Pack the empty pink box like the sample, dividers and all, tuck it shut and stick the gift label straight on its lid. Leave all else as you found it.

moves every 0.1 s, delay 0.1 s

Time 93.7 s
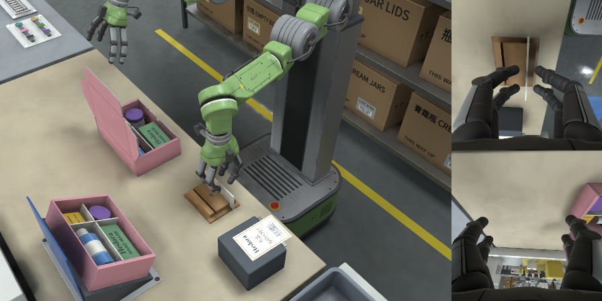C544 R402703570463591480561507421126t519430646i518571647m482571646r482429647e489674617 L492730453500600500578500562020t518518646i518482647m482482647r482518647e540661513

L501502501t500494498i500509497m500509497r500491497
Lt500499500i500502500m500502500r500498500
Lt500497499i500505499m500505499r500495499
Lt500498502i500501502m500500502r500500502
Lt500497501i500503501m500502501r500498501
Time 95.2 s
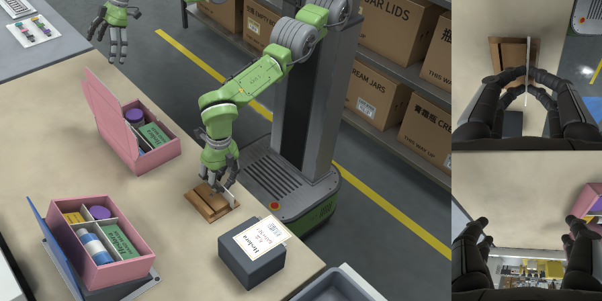C544 R402703570463591480561507421126t519430646i518571647m482571646r482429647e489674617 L492731453500600500578500562000t518507646i518494646m482493646r482507646e540661513

Lm500515493
hold
L501498501
L501489500
L499480502500501500500
L492478512501507501500
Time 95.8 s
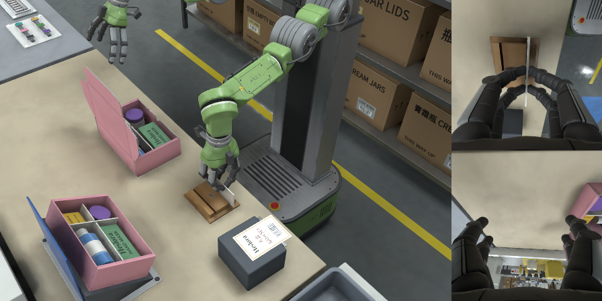C544 R402703570463591480561507421126t519430646i518571647m482571646r482429647e489674617 L492727453500600500579500562000t518507646i518494646m482493646r482507646e540660514

L483480524502514502500
L476480533502520502500
L472480539502523502500
L469480542502525503500
L469481544502526503500
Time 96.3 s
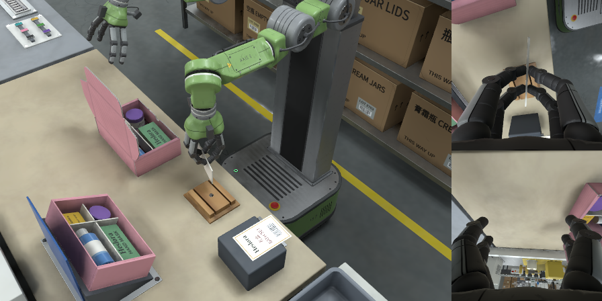C544 R402703570463591480561507421126t519430646i518571647m482571646r482429647e489674617 L479716471497600503596502529000t518507646i518494646m482493646r482507646e538656521

L470483545502526503500
L470484545501526503500
L469485544500527502500
L466488543500527502500
L462490538499528501500
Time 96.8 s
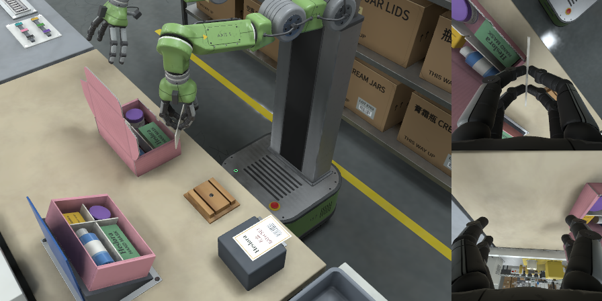C544 R402703570463591480561507421126t519430646i518571647m482571646r482429647e489674617 L463709492495600506599506485000t518507646i518494646m482493646r482507646e533654527

Re499499499 L458491533497529500500e468496506
L454492528497528500500
L452494524497528500500
L451499519497527500500
L454508514497524499500
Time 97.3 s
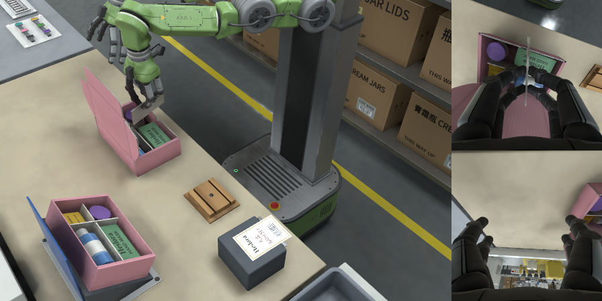C544 R402703570463591480561507421126t519430646i518571647m482571646r482429647e489674617 L436706509499600502574502433000t518507646i518494646m482493646r482507646e510648531

L465515507498517500500
L479520502499509501500
L492514498499503501500
L499505498
hold
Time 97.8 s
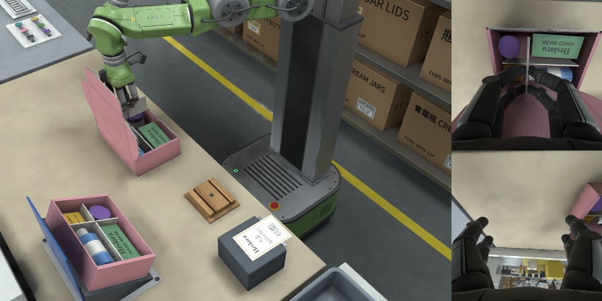C544 R402703570463591480561507421126t519430646i518571647m482571646r482429647e489674617 L424713511501600500561499421000t518507646i518494646m482493646r482507646e499645531

hold
hold
hold
L502500499
L503500498
hold
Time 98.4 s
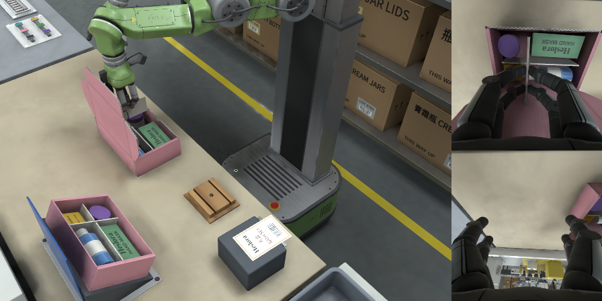C544 R402703570463591480561507421126t519430646i518571647m482571646r482429647e489674617 L425713511501600500562500421000t518507646i518494646m482493646r482507646e499646531

hold
hold
Re501494500 L502508501501500500500e498497499
L503516501
L503517500
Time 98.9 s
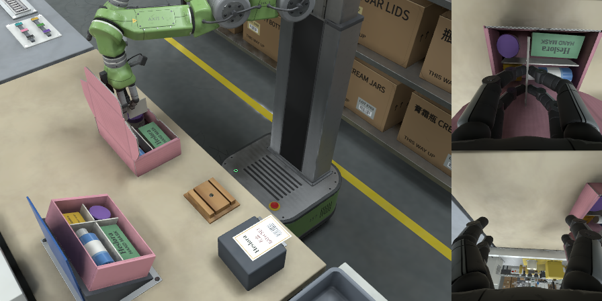C544 R402703570463591480561507421126t519430646i518571647m482571646r482429647e489673617 L425714511501600501562500421000t518507646i518494646m482493646r482507646e499646531

L502515500
L501512500500500500500
L502512501
L502512501
L501512501
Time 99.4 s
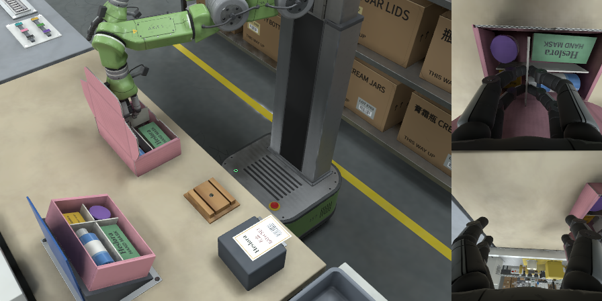C544 R402703570463591480561507421126t519430646i518571647m482571646r482429647e489672618 L425723511501600501562500421000t518507646i518494646m482493646r482507646e498648531

L501513501
L502514501
L502512501t500490496m500516492
L502509501
L502505501
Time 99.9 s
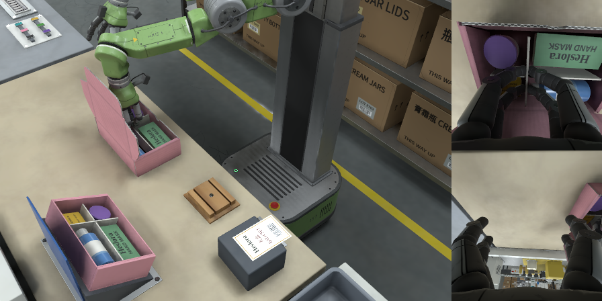C544 R402703570463591480561507421126t519430646i518571647m482571646r482429647e489672618 L425731511501600501562500421000t518508646i518494646m482493646r482507646e497650530

hold
hold
hold
hold
hold
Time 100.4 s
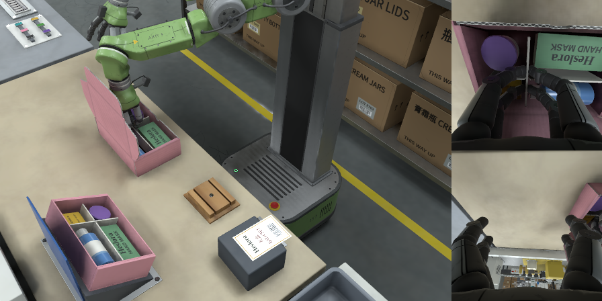C544 R402703570463591480561507421126t519430646i518571647m482571646r482429647e489672618 L425732511501600501562500421000t518508646i518494646m482493646r482507646e497650531

L503498500
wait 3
Lt500495498i500508497m500508497r500492497
Lt500501500i500501500m500501500r500499500
Li500499500m500499500r500501500
Lt500501500i500499500m500499500r500501500
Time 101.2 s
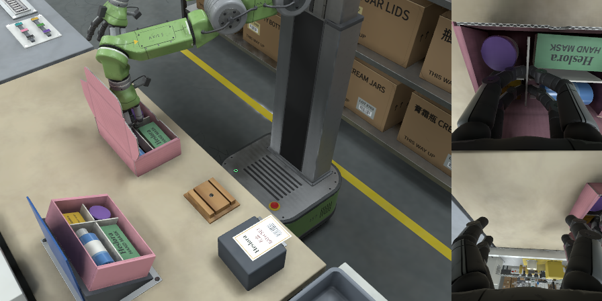C544 R402703570463591480561507421126t519430646i518571647m482571646r482429647e489672618 L425732511501600501562500421000t518508647i518493647m482492646r482508646e497650531

Lt500502499i500498499m500498499r500502499
Li500497499m500497499r500502499
Lt500504500i500494500m500495500r500505500
hold
hold
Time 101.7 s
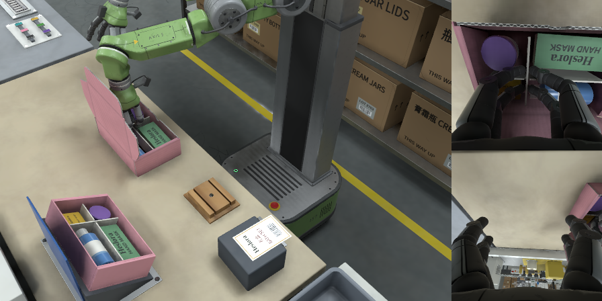C544 R402703570463591480561507421126t519430646i518571647m482571646r482429647e489672618 L425732511501600501562500421006t518512646i518489646m482489646r482511646e497650531

hold
Lt500501500
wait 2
R500496493502493499500t500506500i500495500m500494500r500505500 L502487501
R498494486505485498500t500512500i500489500m500488500r500511500 L504475499500501501500t500503500i500497500m500496500r500503500
R495491479506478498500t500511500i500489500m500488500r500511500 L511473491501508502500t500509500i500491500m500491500r500509500
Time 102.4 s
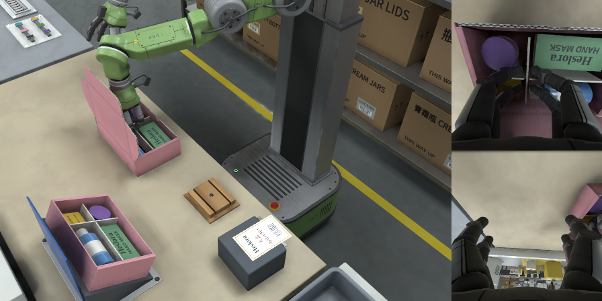C544 R402703569464591479564508424123t519431646i518570647m482570646r482430647e488672617 L425730512501600501562500421013t518514646i518486647m482486646r482514646e498650531

R494490474506474498500t500508500i500489499m500488500r500511499 L521475483501516502500t500510500i500490500m500489500r500511500
R494488470506472498500t500505500i500489499m500488500r500511499 L528473476500522503500
R495488469505472498500t500504500i500489500m500488500r500511500 L532470473500525504500e530513491
R495489469504472498500t500505500i500487500m500488500r500513500 L534469472500527504500e526511489
R495490469504472498500t500507500i500487500m500488500r500513500 L533468471500528504500
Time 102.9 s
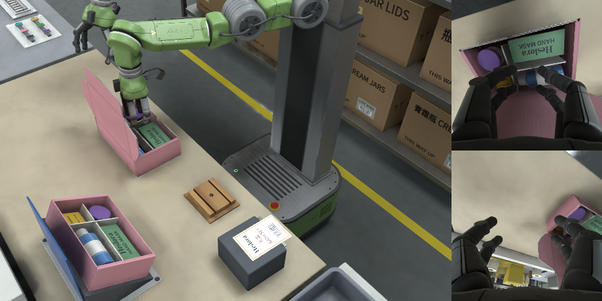C544 R398697553481595476594511468088t519446646i518550646m482548646r482450646e471662605 L437713501494600502531504405033t518525646i518476647m482475646r482525646e514656527

R495491470504472498500t500508500i500488500m500488500r500512500 L530469470501528503500
R495492470504472498500t500509500i500488500m500488500r500512500 L527469470501527503500
R495492471504472498500t500509500i500488500m500488500r500512500 L520470470500527503500
R496491472503472498500t500509500i500488500m500489500r500512500 L513471470500528503500
R495490473502472497500t500511500i500495500m500495500r500505500 L505472470501528502500
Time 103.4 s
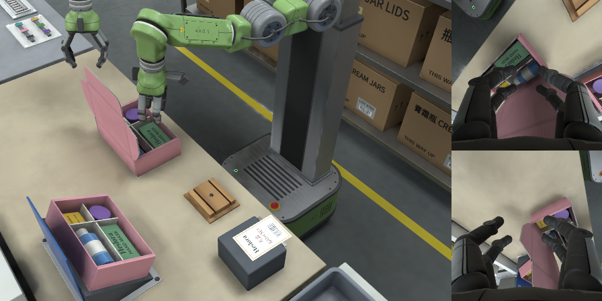C544 R396694538497597478599507516060t519457646i518533646m482533647r482467646e460651594 L449698487489599506485504401034t518525646i518475647m482475646r482525646e521654521

R495490473502472497500t500512500i500495500m500496500r500505500 L498473471501527503500
R496492477501476498500t500512500r500502500 L492476472501526504500
R498493482500482498500t500501500i500494499m500494499r500506499 L488480474500526504500
R500495491500490499500t500501500i500499500m500499500r500501500 L486487477500524504500
Rt500501500i500499500m500499500r500501500 L486496482500521504500
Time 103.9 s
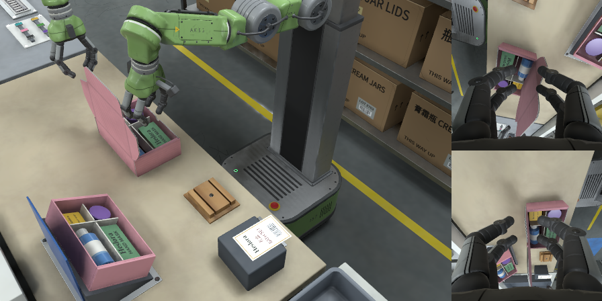C544 R394691524512598484581500559036t519472646i518525646m482525646r482475646e448635582 L447685471488598514438503422034t518525646i518475647m482475646r482525646e514642508

Rt500507499i500495499m500495499r500504499 L488508490500515503500
Rt500502500i500501500m500501500r500499500 L491517497499509503500
Rt500501500 L496514501
R501499501r500497501
hold
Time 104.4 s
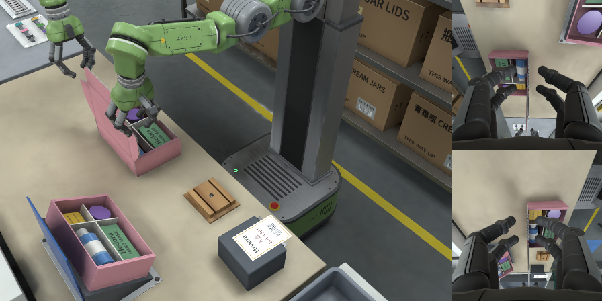C544 R394690524513598484579500561032t519475646i518523646m482523646r482477646e448634581 L441689465488598517421500439034t518525646i518475647m482475646r482525646e509639502

L501500502
L501500502500500500500
hold
L502499501
hold
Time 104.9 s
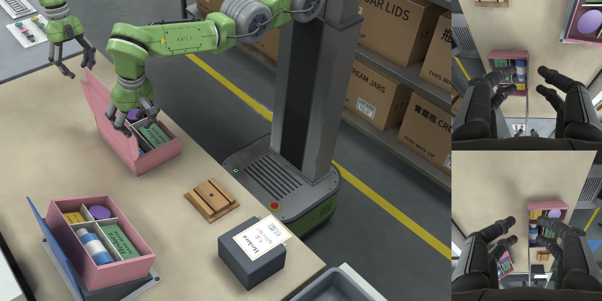C544 R393690524513598484579500561034t519475646i518524646m482524646r482475647e447634581 L441689465487598517421500439034t518525646i518475647m482475646r482525646e509639502

hold
hold
hold
R503499502
R504499503 L501499503
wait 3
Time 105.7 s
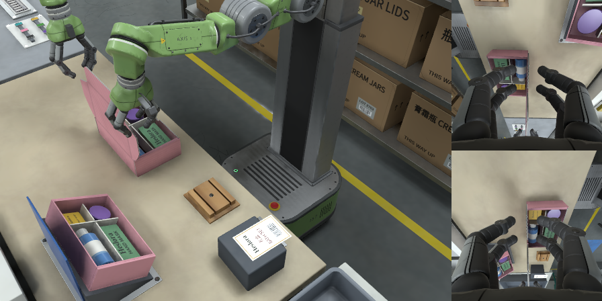C544 R394690524512598484579500561034t519475646i518524646m482524646r482475647e448635581 L440689465487598517421500439034t518525646i518475647m482475646r482525646e509640503

R504507500 L500508502
R505516499499499500500t500502500i500498500m500498500r500503500 L499517503t500498500i500503500m500502500r500498500
R506521499t500504500i500496500m500496500r500505500 L498522505t500495500i500505500m500504500r500496500
R505521499t500504500r500505500 L498522505i500505500m500504500r500496500
R505520498t500504500i500496500m500496500r500505500 L499520505t500495500i500504500m500504500r500496500
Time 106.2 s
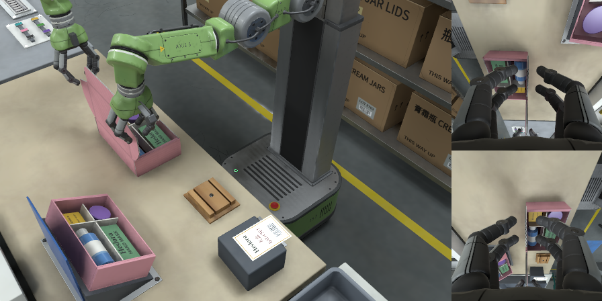C544 R396698523513598483579500562027t519478646i518522646m482522646r482479647e449640581 L439698467488598517421500439026t518521646i518479647m482478646r482522646e508643503

R504515499t499500500i500500501m500499500r500501500 L500516504i500503500m500504500r500496500
R503508500t500506499i500491498m500491498r500509497 L501509503t500496499i500507498m500506499r500494499
Rt500501500i500499500m500499500r500501500 Lt500499500i500501500m500501500r500499500
Rt500504499i500494498m500495498r500506498 Lt500497499i500505499m500504499r500496499
Rt500509497i500487495m500487495r500514495 Lt500499501i500501501m500501501r500499501
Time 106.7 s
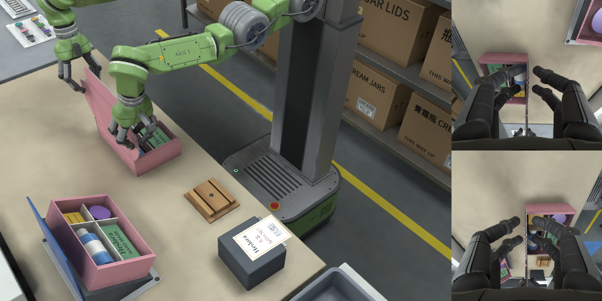C544 R396703522513598483579500562018t518482646i518517646m482516645r482484646e449642581 L438703467487598517421500439017t518517646i518484646m482482646r482518646e508646504

Rt500503501i500497501m500498501r500503501 Lt500496501i500504501m500503501r500497501
Rt500501502m500501503r500500503 Li500504501m500503501r500497501
Rt500500502i500507503m500502503r500492503 Lt500495500i500505500m500505500r500495500
Rt500504500m500498501 Lt500494500i500506500m500506500r500494500
Rt500505500m500496500 Lt500494500i500506500m500505500r500495500
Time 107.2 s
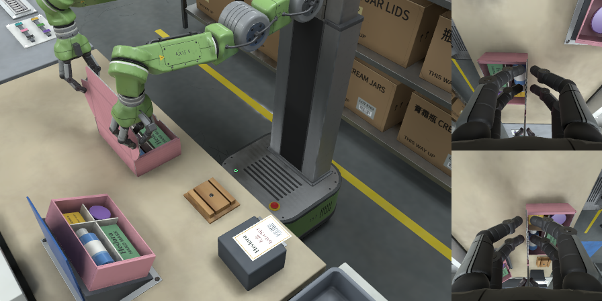C544 R396703522513598483579500562011t518487647i518514646m482513646r482487647e449642581 L438703467487598517421500439006t518512647i518489647m482487647r482513647e508646504

Rt500505500m500496500 Lt500494500i500506500m500505500r500495500
Rt500504500m500495500 Lt500499500i500501500m500506500r500494500
Rt500505500m500495500 Lt500498499i500503499m500503500r500497500
Rt500501500i500499500m500499500r500501500 Lt500488494i500517491m500514493r500486493
Rt500510495i500484494m500485492r500516494 Lt500478488i500531481m500527483r500473483
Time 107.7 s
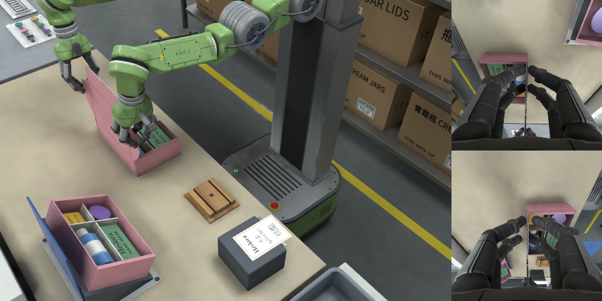C544 R396703522513598483579500562007t518493647i518516646m482508647r482484647e449642581 L438703467487598517421500439000t518508647i518493647m482493647r482508647e508646504

Rt500519488i500471485m500472482r500529485 Lt500472483i500538473m500535475r500464475
Rt500524484i500466479m500465475r500534479
Ri500471482m500467477r500528483 Lt500474484m500533477r500466476
hold
Rt500521487
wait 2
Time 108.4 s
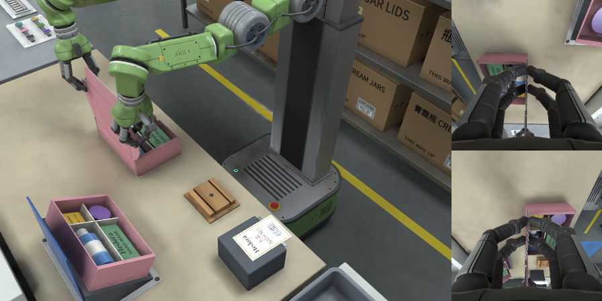C544 R396703522513598483579500562000t519496645i518509644m482505645r482493643e449642581 L438703467487598517421500439000t518506646i518493647m482494646r482506646e508646504

hold
hold
R501497502
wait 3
R503498503500505500500 L503499502500495500500
R505497504500511500500 L504499504500490500500
R506498505500515500500 L506499505500486500500
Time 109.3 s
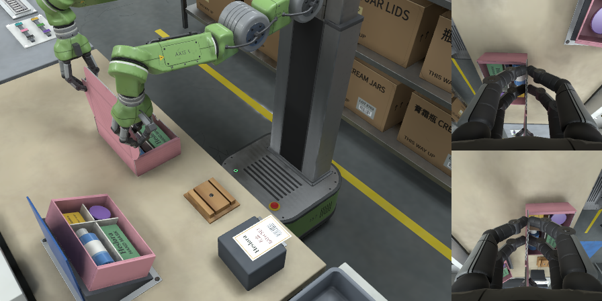C544 R396703522512598483582500558000t519496645i518509644m482505645r482493643e451644582 L438703468487598516424500435000t518506646i518494647m482494646r482506646e509647505

R507498504500517500500 L507498506500483500500
R507498504500518500500e508512505 L506499506500482500500
R507498504500519500500 L505499506500481500500
R507499503500519500500 L505499506500481500500
R507499502500519500500 L505499506500482500500
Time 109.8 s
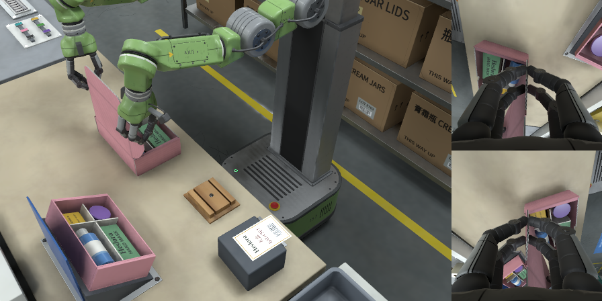C544 R399703524506598480595500532000t519496645i518509644m482505645r482493643e455649585 L440703470483598511446500416000t518506646i518494647m482494646r482506646e513653508

R507498502499519500500 L504499506500482500500
R508498502499519500500 L504499507500481501500e505511508
R508499503499519501500 L505499508499481502500e507515509
R509499503498519501500 L505500508499481502500
R509499502498519502500 L505500508499481502500
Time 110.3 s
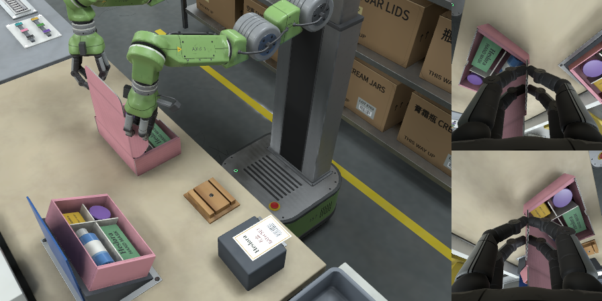C544 R402703524498598478600501498000t519496645i518509644m482506645r482493643e462654588 L442703473479598504477499403000t518506646i518494647m482494646r482506646e517659514

R509499502498518502500 L505501508499482503500
R509500502497518502500 L504501508499482504500
R509500502496519502500 L504501508499481504500
R510500502496519502500 L504501509498482504500
R510501502496518503500 L505501509498482505500r500468478
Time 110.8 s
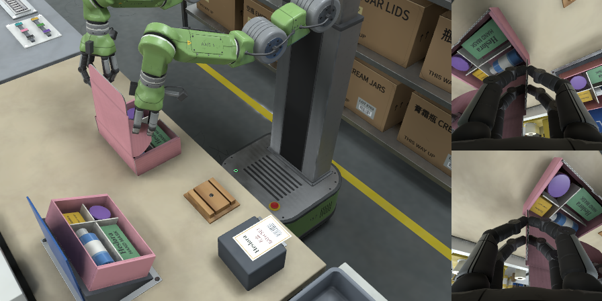C544 R407703525485596476592504461000t519496645i518509644m482506645r482493643e472661592 L443704477473596492515496401000t518506646i518494647m482493646r482506646e524667522

R510501502495518504500 L505502509498482506500
R510502502494517504500r500525485 L504503509498482507500
R511503502493517504500 L505504510498483508500
R511503502492516505500 L505504510497484509500
R512505503491515506500 L506505510497485510500
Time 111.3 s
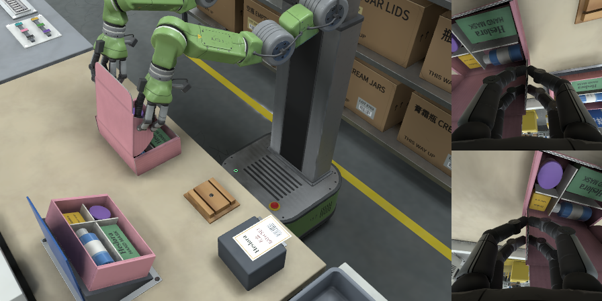C544 R411705525472592473576504436000t519496645i518509644m482506645r482493643e479667597 L445705481467592480543496410000t518506646i518494646m482493646r482505646e529673528

R512506504490514507500 L507507510496486512500
R512507505489512508500 L508509510495488513500
R512508506488510509500 L509510510494490514500
R512511507488506511500 L511512510492494515500
R512513508488502514500 L512514509489498515500
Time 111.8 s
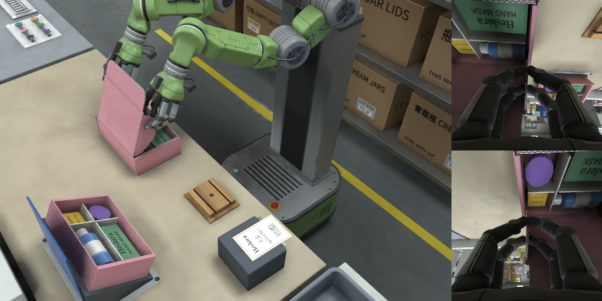C544 R417709527451580464558498418000t519496645i518509644m482506645r482493644e495679610 L448709486453580463564502423000t518506646i518494646m482493646r482505646e547685540

R511514509488500515500 L512516508488500515500
R510515509489499516500 L511517507488501515500
R508516508489499516500 L510518506487501514500
R507516507490498516500 L509518505487502513500
R505514506492498514500 L508516504488502511500m500535476
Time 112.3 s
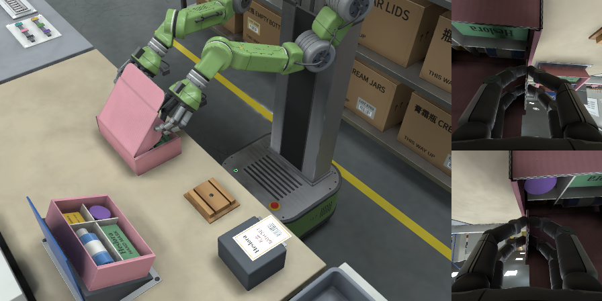C544 R421716531433555450559498419000t519496645i518509644m482506645r482493644e508688626 L453716490435555449563502422000t518506646i518494646m482493646r482505646e567693549

R504511505494498511500 L506512503491502509500
R502506503 L504508502495501505500
hold
R500499501499500501500 L501501500499500501500
hold
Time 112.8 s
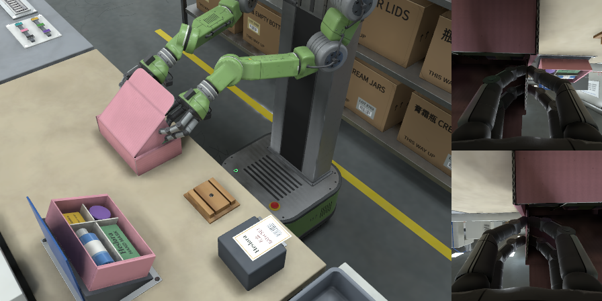C544 R422720532428543445561500421000t519496645i518509644m482506645r482493644e511690630 L454720491428543445561500421000t518506646i518494646m482493646r482505646e572695551

hold
Rt500516491i500478488m500473484r500520489
Rt500506498i500492497m500490496r500507497
Rt500499500i500501500m500501500r500499500
Rr500499500
Rt500499499i500502500m500501499r500498500
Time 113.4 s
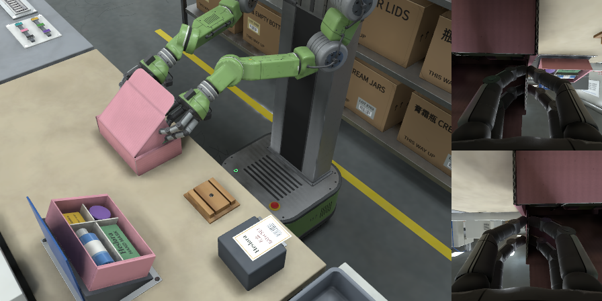C544 R422720532428542444561501421000t519494646i518510644m482508646r482492644e511691630 L454720491428543445561500421000t518506646i518494646m482493646r482506646e572695551

Rt500499499i500502500m500501499r500498500
Rt500493499i500506500m500506499r500494500
Rt500491500i500506501m500508500r500493501 L501500500
Rt500491501i500505502m500507501r500494502
Rt500496501i500502502r500497502
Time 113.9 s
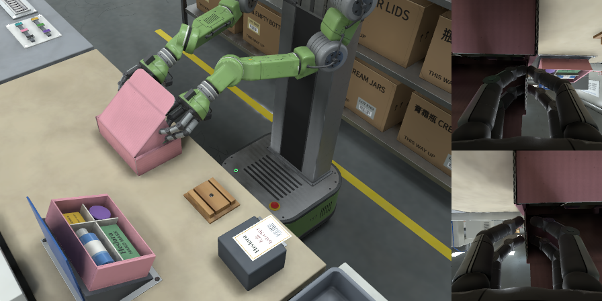C544 R422720532428542444561500421015t519485645i518516645m482514645r482486645e511691630 L454720491428542445561500421000t518506646i518494646m482493646r482505646e572695551

R503499502
R511494508
R520489515t500497500i500504500m500504500r500496500
R528484520501500499500t500491500i500509500m500509500r500491500
R533479521503500498500
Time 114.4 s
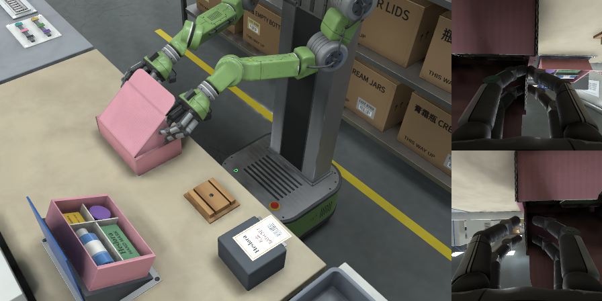C544 R428717536428542444561500421022t519481646i518519646m482518646r482482646e515689638 L454720491428542445561500421000t518506646i518494646m482493646r482505646e572695551

R535471518508500495500
R535467512513500491500r500497500
R531465500517501488500
R525465488519500486500
R514467473518500484500
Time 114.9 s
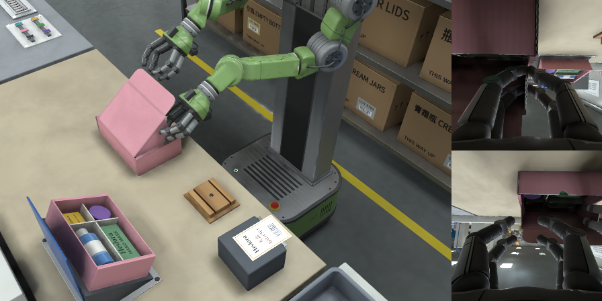C544 R446701542436563456561508421036t519474646i518526646m482525646r482474646e512682636 L454720491428542445561500421000t518506646i518494646m482493646r482506646e572695551

R504469463516501482500
R498471459513501480500
R497475462510502479500
R499486473507502481500
R503501484505502485500
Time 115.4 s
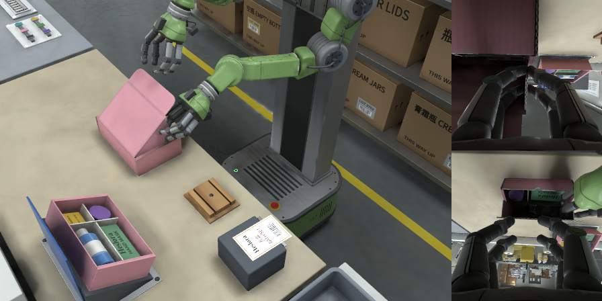C544 R447688523462589475562505422036t519474646i518526646m482525646r482474646e497664601 L454720491428542445561500421000t518506646i518494646m482493646r482505646e572695551

R505516494503501491500
R505524500501500496500
R504525503
R503520503
R502512502
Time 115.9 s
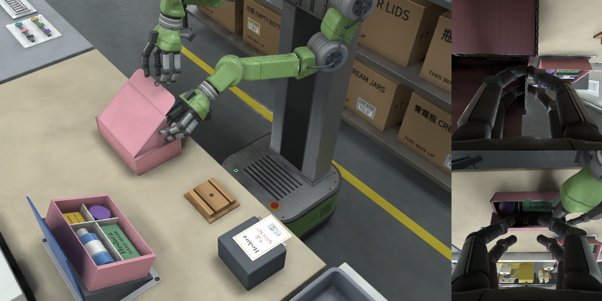C544 R449697521472594479562501421036t519474646i518526646m482525646r482474646e497666600 L454720490428542445561500421000t518506646i518494646m482493646r482506646e572695551

R501504501
hold
R501500501m500501501
hold
hold
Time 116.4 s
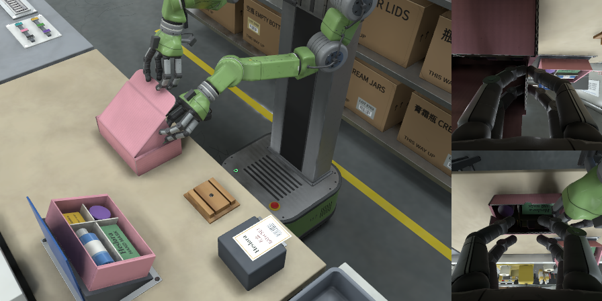C544 R450699521472594479562501421036t519474646i518526646m482525646r482474646e497667601 L454720490428542445561500421000t518506646i518494646m482493646r482506646e572695551

Rm500502501 Lt500486493i500520490m500519490r500483491
Lt499500500i500501500m500501500r500499500
Lt500501500i500499500m500499500r500501500
Lt500501500i500499500m500499500r500501500
Lt500501499i500499499m500499499r500501499
Lt500502499i500498499m500498499r500502499
Rm500502500 Lt500509500i500491500m500492500r500509500
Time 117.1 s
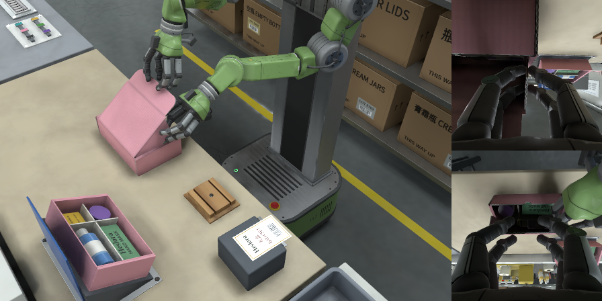C544 R450699521472594479562501421036t519474646i518526646m482525647r482474646e497667601 L454720490428542445561500421002t518509647i518491647m482490646r482508646e572695551

Lt500508500i500491500m500491501
Li500494500m500495501
Rm500502500 Lt500501500
L506496505
L515491512
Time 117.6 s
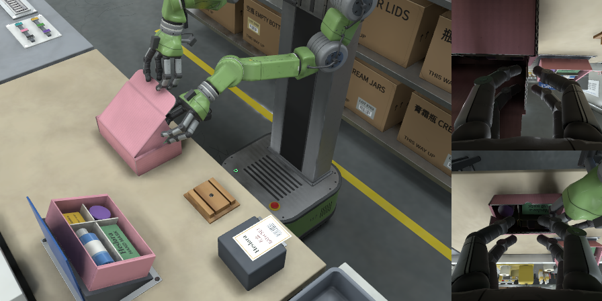C544 R450699521472594479562501421036t519474646i518526646m482526646r482474646e497667601 L454720490428542445561500421018t518517647i518483647m482483647r482517646e572695551

L523488513500498500500
L526488508500495500500
L524491497500492500500
Rm500501501 L521495485500488500500
L519498478500486500500
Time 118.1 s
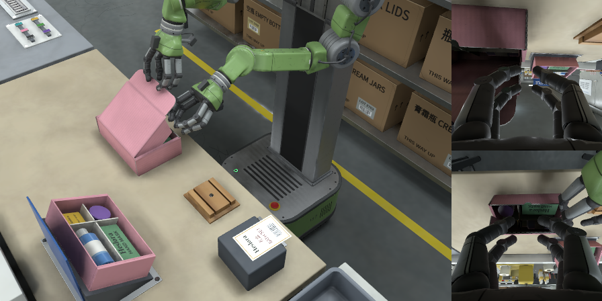C544 R450699521472594479562501421036t519474646i518526646m482527646r482474646e497667601 L466715493433543439568500426017t518517647i518483647m482483647r482517646e582693554

L517499475500485500500
L514500476500486500500t500506500i500494500m500495500r500505500
L512499478500489500500t500511500i500489500m500489500r500511500
L502494476501495498500t500515500i500484500m500484500r500516500
Rm500499500 L488488472503503496500t500516500i500483500m500483500r500517500
